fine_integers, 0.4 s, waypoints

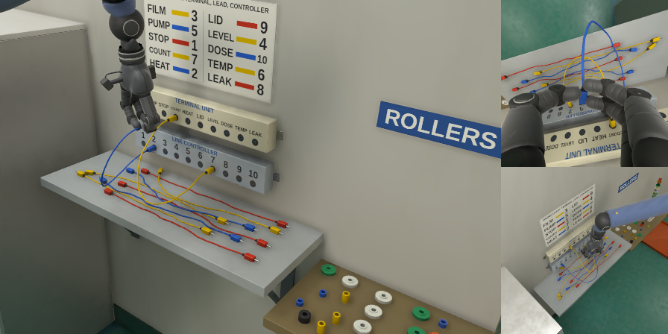R 818 -121 240, 15 5 -99, 16 98 7, 4, tips 0 -17 159, 15 7 160, -15 13 159. Base. Camera 162 -1105 697, 66 61 -43, 70 -72 5
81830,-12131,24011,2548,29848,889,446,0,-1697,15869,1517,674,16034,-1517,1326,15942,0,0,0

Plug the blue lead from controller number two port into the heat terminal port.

89522,-10858,23070,-1592,29888,1381,0,0,-397,15081,1517,-390,15334,-1517,324,15400,-4,-4,0
